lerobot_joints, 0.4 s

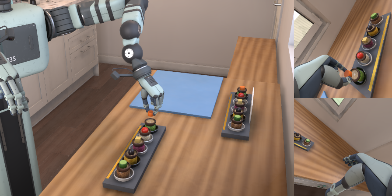R joints 151 43 51 109 64 -9 -28, 511 -235 285, 0 0 -100, 100 0 0, 81, tips 13 -10 103, 18 89 104, 3 90 105, -11 90 102. L joints 112 48 63 112 58 23 -30, 533 217 90, 0 0 -100, -100 -1 0, 9, tips 12 -23 104, 13 -53 105, 5 -37 58, -8 -34 51. Torso joints 754. Base. Camera 1221 -558 639, -61 66 -43, 74 67 0
{"right_j1.pos": 150.7, "right_j2.pos": 43.1, "right_j3.pos": 51.1, "right_j4.pos": 109.3, "right_j5.pos": 63.7, "right_j6.pos": -9.0, "right_j7.pos": -27.5, "right_grip.pos": 100, "right_thumb_x.pos": 12.5, "right_thumb_y.pos": -10.3, "right_thumb_z.pos": 103.3, "right_index_x.pos": 17.8, "right_index_y.pos": 89.0, "right_index_z.pos": 104.3, "right_middle_x.pos": 3.3, "right_middle_y.pos": 89.6, "right_middle_z.pos": 105.3, "right_ring_x.pos": -10.6, "right_ring_y.pos": 89.9, "right_ring_z.pos": 102.2, "left_j1.pos": 112.0, "left_j2.pos": 47.9, "left_j3.pos": 63.4, "left_j4.pos": 111.6, "left_j5.pos": 57.5, "left_j6.pos": 22.6, "left_j7.pos": -30.1, "left_grip.pos": 11, "left_thumb_x.pos": 12.4, "left_thumb_y.pos": -23.5, "left_thumb_z.pos": 104.1, "left_index_x.pos": 13.2, "left_index_y.pos": -52.5, "left_index_z.pos": 105.4, "left_middle_x.pos": 5.4, "left_middle_y.pos": -36.7, "left_middle_z.pos": 57.6, "left_ring_x.pos": -8.4, "left_ring_y.pos": -34.1, "left_ring_z.pos": 51.3, "t1.pos": 753.5, "forward.pos": 0.0, "left.pos": 0.0, "turn_left.pos": 0.0}

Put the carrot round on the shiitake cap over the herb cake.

{"right_j1.pos": 150.7, "right_j2.pos": 43.1, "right_j3.pos": 51.1, "right_j4.pos": 109.3, "right_j5.pos": 63.7, "right_j6.pos": -9.0, "right_j7.pos": -27.5, "right_grip.pos": 100, "right_thumb_x.pos": 12.5, "right_thumb_y.pos": -10.3, "right_thumb_z.pos": 103.3, "right_index_x.pos": 17.8, "right_index_y.pos": 89.0, "right_index_z.pos": 104.3, "right_middle_x.pos": 3.3, "right_middle_y.pos": 89.6, "right_middle_z.pos": 105.3, "right_ring_x.pos": -10.6, "right_ring_y.pos": 89.9, "right_ring_z.pos": 102.2, "left_j1.pos": 110.9, "left_j2.pos": 46.5, "left_j3.pos": 63.1, "left_j4.pos": 110.8, "left_j5.pos": 56.4, "left_j6.pos": 23.3, "left_j7.pos": -30.0, "left_grip.pos": 0, "left_thumb_x.pos": 14.4, "left_thumb_y.pos": -27.5, "left_thumb_z.pos": 103.1, "left_index_x.pos": 13.7, "left_index_y.pos": -48.2, "left_index_z.pos": 104.4, "left_middle_x.pos": 5.3, "left_middle_y.pos": -36.6, "left_middle_z.pos": 58.3, "left_ring_x.pos": -8.4, "left_ring_y.pos": -34.1, "left_ring_z.pos": 51.2, "t1.pos": 753.5, "forward.pos": -0.1, "left.pos": 0.0, "turn_left.pos": 0.0}
